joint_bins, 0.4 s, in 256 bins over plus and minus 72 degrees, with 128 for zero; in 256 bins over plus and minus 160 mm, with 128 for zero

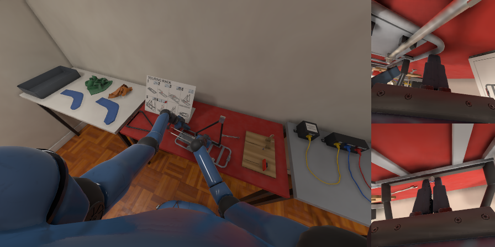R joints -31 11 82 -42 -69 63, 593 -67 35, 67 -32 -67, 43 90 0, 9. L joints 3 40 38 46 -75 -94, 669 88 28, 14 -69 -71, 98 18 1, 0. Torso joints 645. Base. Camera 102 12 805, 61 10 -78, 17 -99 0

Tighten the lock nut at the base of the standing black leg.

124 140 111 120 110 154 64 128 128 129 128 128 128 0 128 128 128 128
